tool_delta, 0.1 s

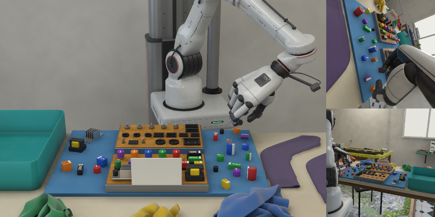R 248 615 1410, -26 90 36, -81 0 -59, 11, tips 24 43 154, 25 90 156, 9 61 105, -14 57 94, -30 56 84. Base. Camera 684, 0 37 93, 100 1 0

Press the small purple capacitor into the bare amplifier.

R500501501486485478499t500500500i499500500m500501500r500500500l500500500 B500500500
